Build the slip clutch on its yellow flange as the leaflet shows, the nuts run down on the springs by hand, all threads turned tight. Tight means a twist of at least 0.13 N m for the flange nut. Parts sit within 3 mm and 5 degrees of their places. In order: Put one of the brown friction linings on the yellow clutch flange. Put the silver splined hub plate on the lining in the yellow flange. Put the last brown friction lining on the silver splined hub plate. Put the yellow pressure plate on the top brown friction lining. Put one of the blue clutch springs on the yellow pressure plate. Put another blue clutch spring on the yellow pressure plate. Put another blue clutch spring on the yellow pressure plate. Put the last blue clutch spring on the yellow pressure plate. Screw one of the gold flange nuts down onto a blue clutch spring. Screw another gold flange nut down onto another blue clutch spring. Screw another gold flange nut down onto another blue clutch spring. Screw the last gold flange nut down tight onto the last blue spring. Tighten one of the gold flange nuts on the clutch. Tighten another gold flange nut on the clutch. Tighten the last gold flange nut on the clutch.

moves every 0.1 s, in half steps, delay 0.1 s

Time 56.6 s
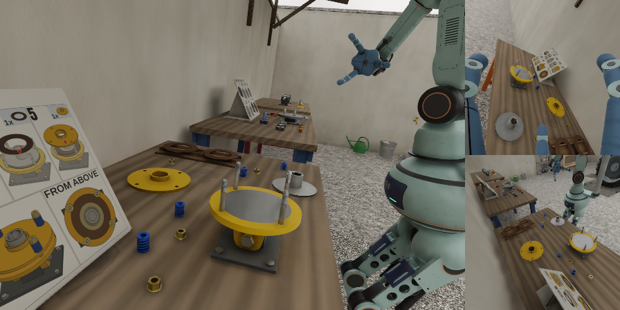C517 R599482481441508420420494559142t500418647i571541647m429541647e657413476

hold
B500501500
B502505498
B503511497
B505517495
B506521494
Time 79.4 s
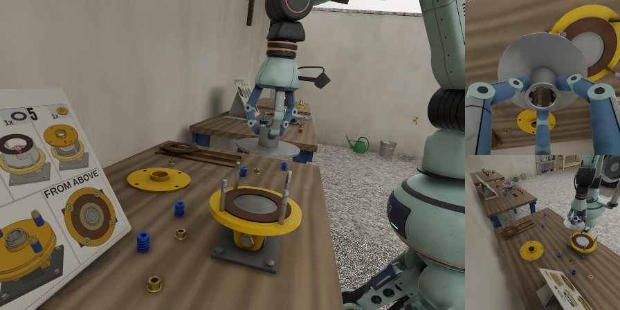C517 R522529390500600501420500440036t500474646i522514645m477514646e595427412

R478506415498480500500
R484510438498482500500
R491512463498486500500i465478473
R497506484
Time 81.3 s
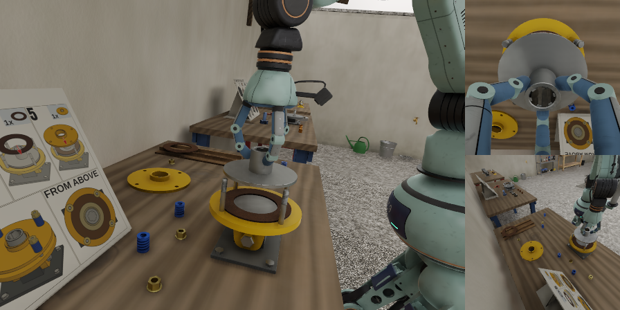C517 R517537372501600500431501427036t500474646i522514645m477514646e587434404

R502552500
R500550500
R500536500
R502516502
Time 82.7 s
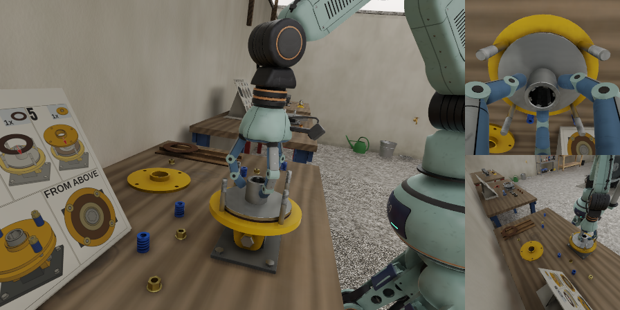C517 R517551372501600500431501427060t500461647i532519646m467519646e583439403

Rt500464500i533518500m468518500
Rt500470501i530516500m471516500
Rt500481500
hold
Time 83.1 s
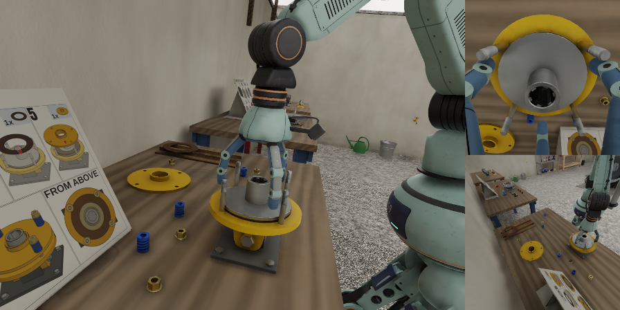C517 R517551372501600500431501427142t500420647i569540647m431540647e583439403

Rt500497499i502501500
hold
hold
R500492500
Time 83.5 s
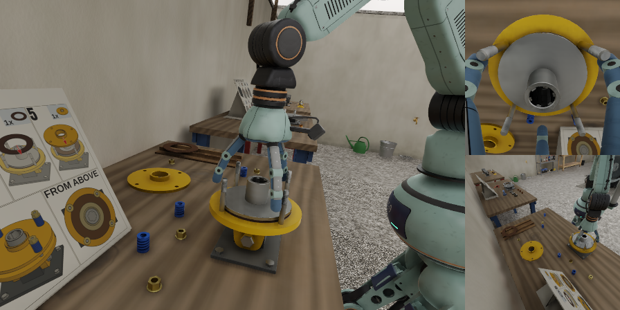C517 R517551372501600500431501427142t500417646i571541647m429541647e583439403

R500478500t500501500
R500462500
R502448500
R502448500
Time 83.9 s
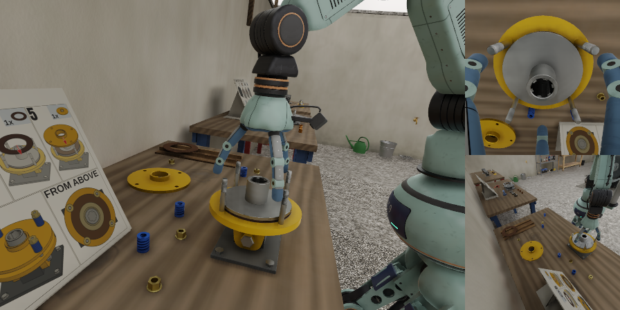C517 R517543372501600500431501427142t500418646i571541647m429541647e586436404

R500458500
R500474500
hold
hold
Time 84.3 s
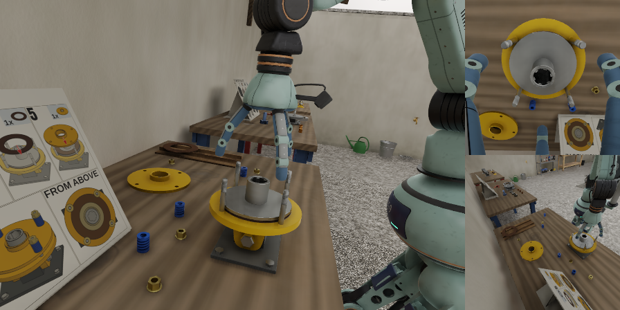C517 R518536372501600500431501427142t500418646i571541647m429541647e588434405

hold
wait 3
R498502498
hold
R500500500
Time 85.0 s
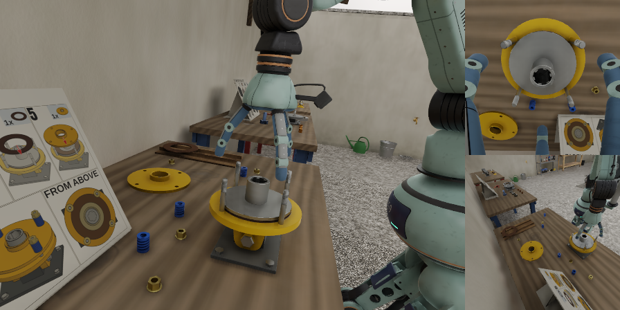C517 R517537372501600500431501427142t500418646i571541647m429541647e587434404

hold
B501500500
B509500500
B523499500
B538499500
B549500500
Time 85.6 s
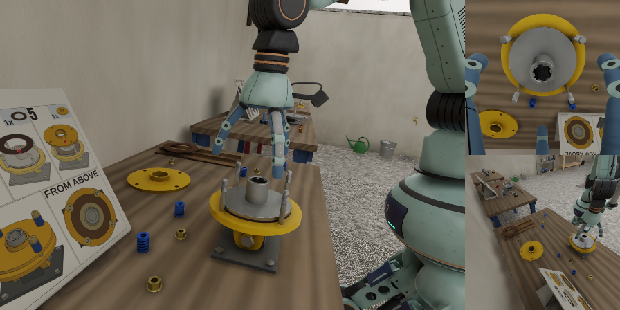C517 R512536373500600500431501427142t500418646i571541647m429541647e579434407

B555500499
B553499499
B547499500
B536500500
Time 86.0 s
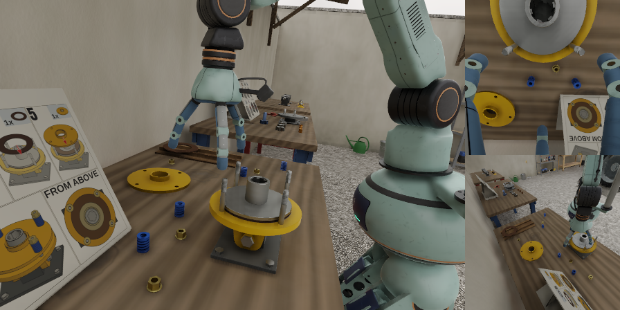C517 R488537380501600500431501427142t500418646i571541647m429541647e557434413

B521500500
hold
hold
hold
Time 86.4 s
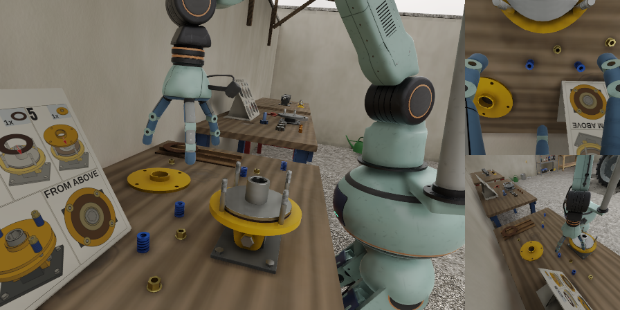C517 R481537382501600500431501427142t500418646i571541647m429541647e551434414

hold
hold
hold
hold
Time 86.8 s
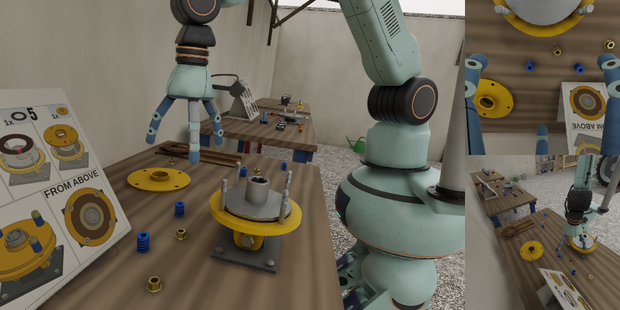C517 R481537382501600500431501427142t500418646i571541647m429541647e552434414

R497496519499506504500
R492494542499512508500
R485498572498516513500
R479504593497518519500
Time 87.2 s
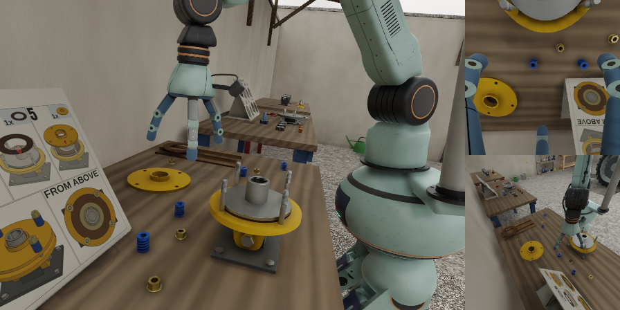C517 R480536388497600500427497432142t500418646i571541647m429541647e554431419

R477508608496520523500
R477510616497520525500
R475514619498522525500
R473516619498524525500
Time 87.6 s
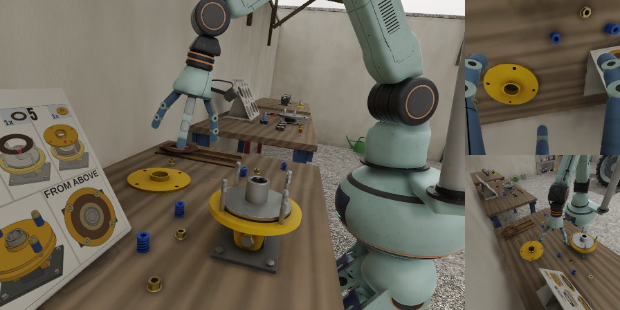C517 R474538412479598498419482444142t500418646i571541647m429541647e558427429

R475518617498526523500
R475518619500528520500
R475520619499530514500
R477520616498530509500
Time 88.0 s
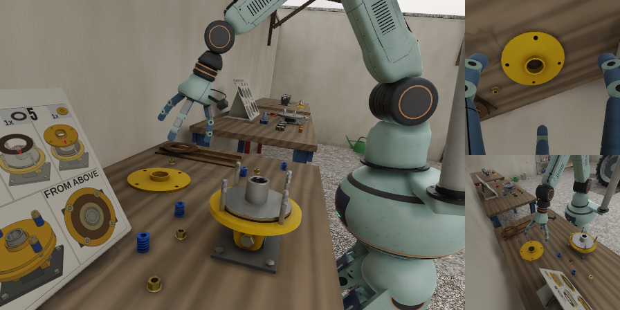C517 R468542438464593502414468461142t500418646i571541647m429541647e557428437

R477522616496532503500
R480524620495532497500
R482524619496530489500
R481524617495528485500
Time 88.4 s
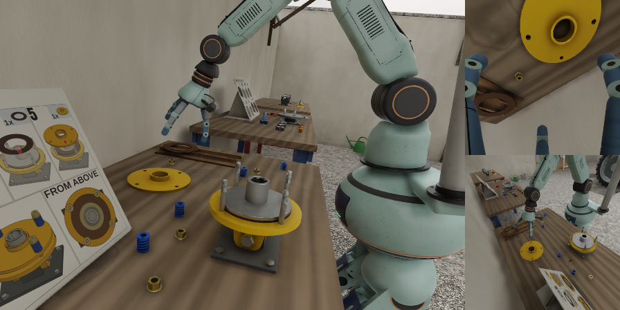C517 R463547465466594507407467484142t500418646i571541647m429541647e550435447

R483526619492526481500
R483526619492524479500
R483526619492524477500
R483528615492522477500
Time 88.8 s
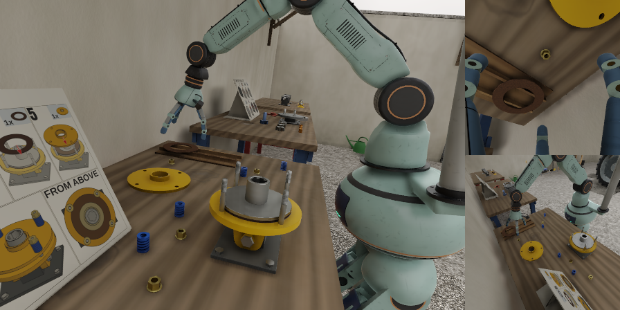C517 R460553491482598506402482504142t500418646i571541647m429541647e540451460

R482530609492518481500
R484530599493518483500
R489526571494516489500
R494524546497512494500
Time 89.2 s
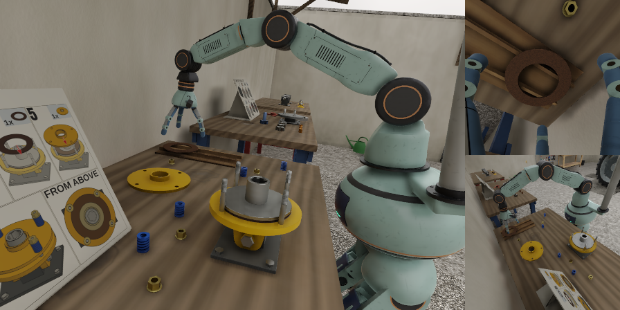C517 R457560514498600501402498520142t500418646i571541647m429541647e532477474

R495512519500508498500
hold
hold
hold
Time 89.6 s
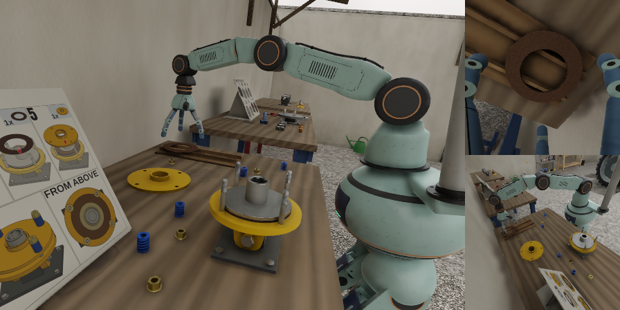C517 R456562517500600500403500524142t500418646i571541647m429541647e531483476

R500500500
hold
R500508500
R498522500
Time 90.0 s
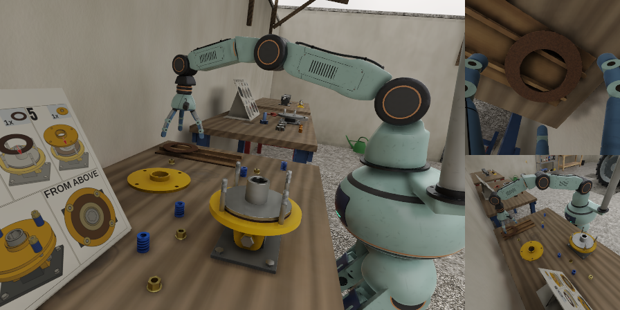C517 R456562518500600500403500524142t500418646i571541647m429541647e531483476

R498540498500498500500
R498552498
R498554498
R498542500
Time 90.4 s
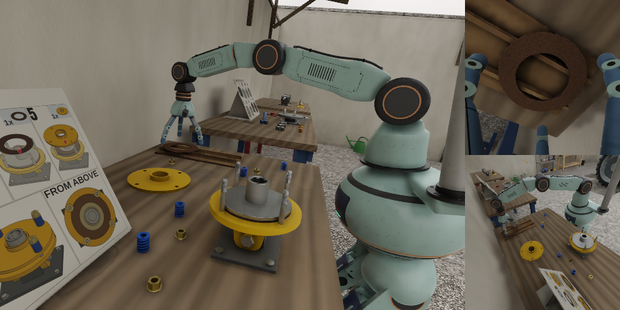C517 R456572517500600500403500523142t500418646i571541647m429541647e530488476

R500526500
R500510500
hold
hold
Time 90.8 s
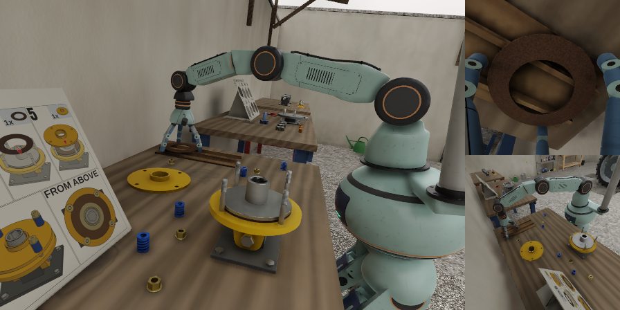C517 R456576517500600500403500523142t500418646i571541647m429541647e529490476

hold
Rt500512500i490494500m511494500
Rt500504502i495497502m505498502
Rt500503500i498499499m502499499
Rt500501501i497499501m503498501
Rt500507501i491495502m510494502
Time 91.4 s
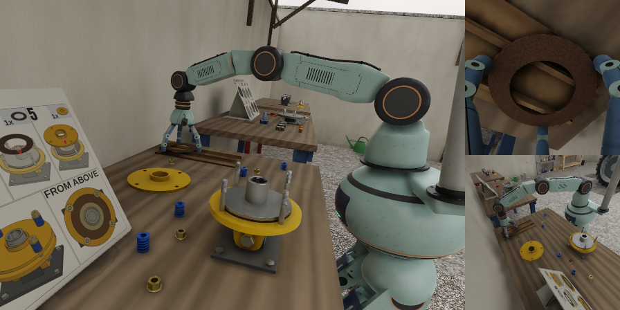C517 R456576517500600500403500523136t500424647i566538647m434538647e529490476

Rt500512503i484491504m516491504
R500492500
R500476500i485491504
R500466500
R500466500
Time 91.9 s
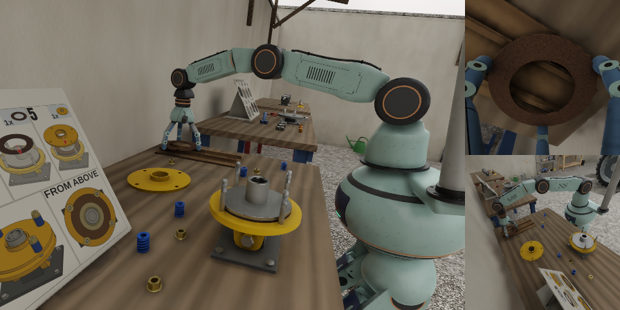C517 R456572517500600500403500523135t500424648i565537648m435538647e530488476

R500474500
hold
hold
hold
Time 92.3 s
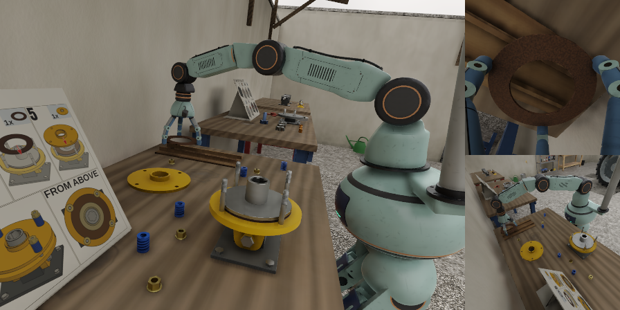C517 R456569517500600500403500523135t500424648i565537648m435538647e530486476

R507490484500494500500
R514480467500486500500
R524470441500484500500
R532468419500482498500
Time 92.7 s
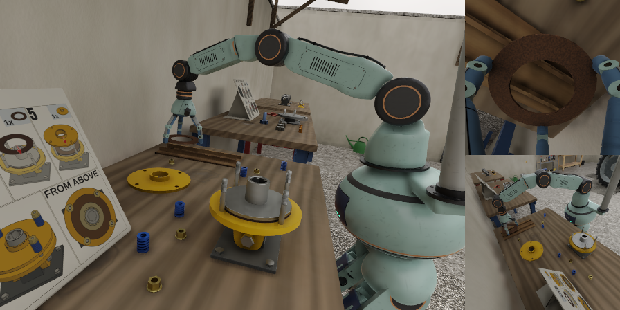C517 R459565510500600500401500516135t500424648i565537648m435538647e532473472

R537466404500482498500
R540466397500482500500
R541466395500480500500
R543466392500480498500
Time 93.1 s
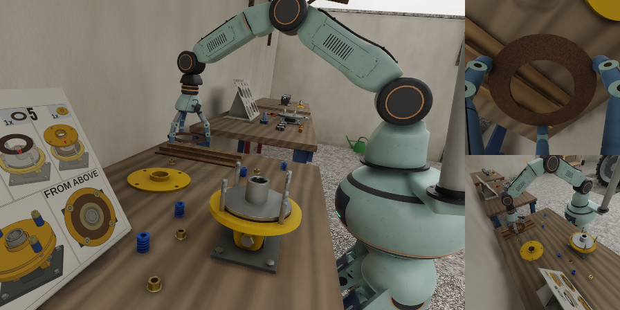C517 R467558488499600501400499501135t500424648i565537648m435538647e539452459

R541466393500480498500
R541466393498480498500
R541468393498480498500
R541468393498478498500
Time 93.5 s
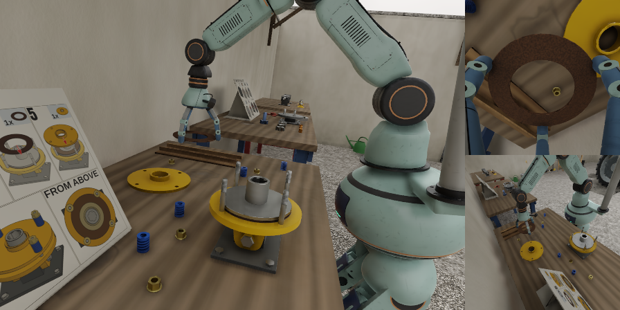C517 R476550464499600501401499486135t500424648i565537648m435538647e547438447

R541468393500478498500
R541470393500478498500
R543472392498478498500
R543472394498478498500
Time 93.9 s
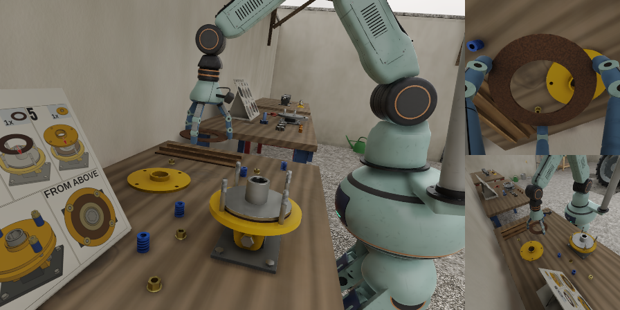C517 R486543440499600501405500469135t500424648i565537648m435538647e557428437

R543474394500478498500
R543478392500478498500
R543482392498480498500
R545484394498480498500
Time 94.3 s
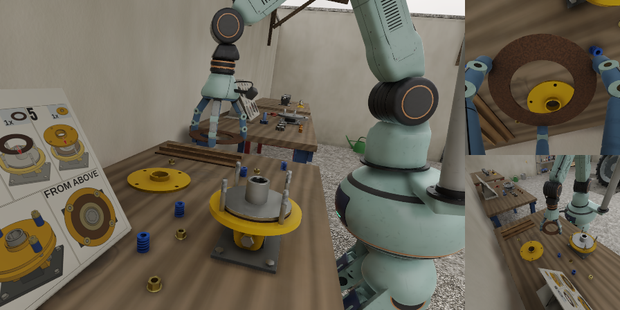C517 R497538414500600501412500452135t500424648i565537648m435538647e565423429

R547486394498478498500
R547490394498480498500m514491503
R549494391500480498500
R547498394500480498500
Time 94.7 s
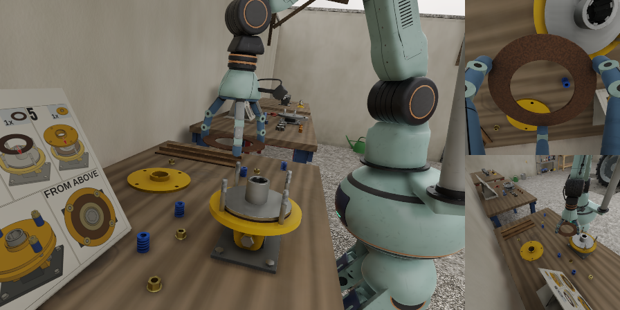C517 R507536393500600501420500440135t500424648i565537648m435537647e571421423

R546502400498480498500
R541508413498482498500
R529514436500484498500
R517516460500486498500
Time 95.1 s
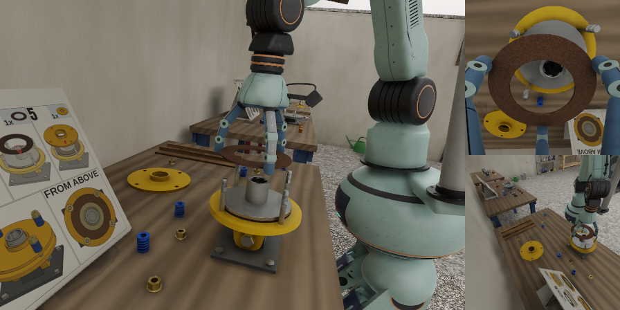C517 R516537375500600501429501429135t500424648i565537648m435537647e571421416

R509510480
hold
R500500500498500500500
hold
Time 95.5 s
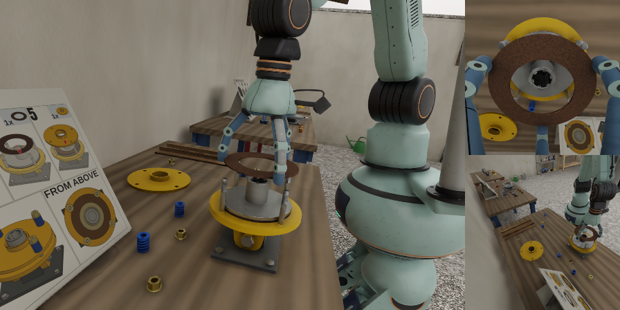C517 R517539372501600500432501427135t500424648i565537648m435537647e571422415

hold
R500508500
R500518500500500498500
R500522500
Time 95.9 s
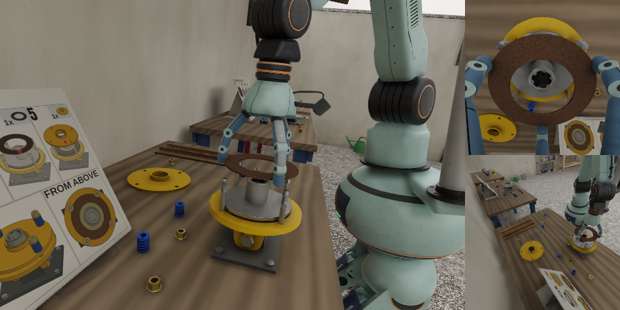C517 R518541372501600500432501427135t500424648i565537648m435537647e570422414

R500520500
R500524500
R500530500
R500542500i487491503
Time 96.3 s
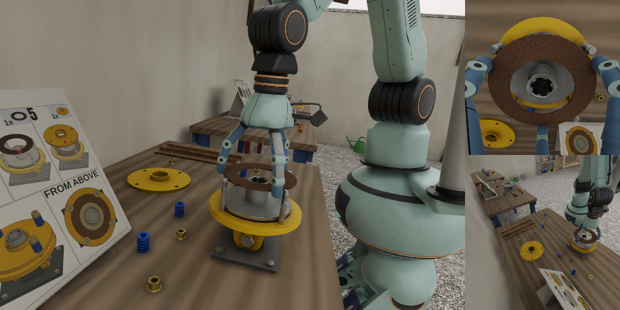C517 R518547372502600500432501427135t500424648i565537648m435537647e567424412

R500552500
R500548500
R500534500
R500516500
